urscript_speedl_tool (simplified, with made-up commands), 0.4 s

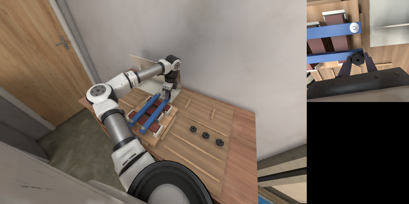R 97 458 498, 0 100 0, 45 0 89, 37. Base. Camera 590, 0 72 69, 100 0 0

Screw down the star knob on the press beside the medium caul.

speedl(in_tool([0.003, 0.000, 0.000, 0.00, 0.00, 1.97]), a=5)
rq_move(190)
set_base([0.000, 0.000, 0.000])
